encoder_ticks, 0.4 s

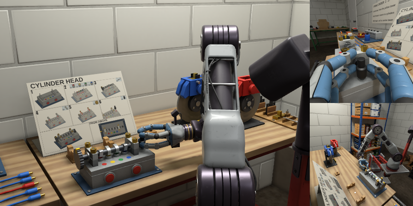R joints 102 39 120 74 93 -70, 469 -441 113, 100 8 -4, 8 -100 -1, 17, tips 18 -16 147, 18 17 147, -18 17 147, -18 -17 147. Torso joints 277. Base. Camera 550 650 591, -11 -95 -30, -99 12 -1
3208,2495,3411,2887,3111,1256,17,18,-16,147,18,17,147,-18,17,147,-18,-17,147,277,0,0,2048

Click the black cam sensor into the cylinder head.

3207,2507,3411,2886,3108,1245,17,18,-17,147,18,17,147,-18,7,144,-18,-7,143,277,0,0,2048
